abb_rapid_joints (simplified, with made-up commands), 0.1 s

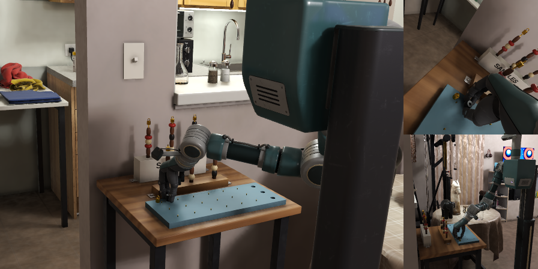R joints 20 8 -48 89 -10 -70 51, 523 49 32, 5 0 -100, 100 0 5, 11, tips 15 33 125, 24 59 126, 6 59 126, -9 40 66, -21 39 59. Torso joints 837. Base. Camera -636 640 574, 83 -49 -26, -50 -86 5
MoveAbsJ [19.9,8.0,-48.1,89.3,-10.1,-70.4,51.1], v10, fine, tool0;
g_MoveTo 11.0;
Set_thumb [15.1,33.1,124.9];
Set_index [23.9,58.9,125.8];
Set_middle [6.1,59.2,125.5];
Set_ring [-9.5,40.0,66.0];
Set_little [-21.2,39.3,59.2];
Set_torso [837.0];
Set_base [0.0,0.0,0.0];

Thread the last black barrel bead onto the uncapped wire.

MoveAbsJ [19.9,8.0,-48.1,89.5,-10.1,-70.6,51.0], v10, fine, tool0;
g_MoveTo 0.0;
Set_thumb [15.1,40.0,123.2];
Set_index [22.8,56.4,124.7];
Set_middle [5.8,56.5,124.5];
Set_ring [-9.9,40.0,63.6];
Set_little [-21.2,39.3,56.2];
Set_base [0.0,-0.1,0.0];
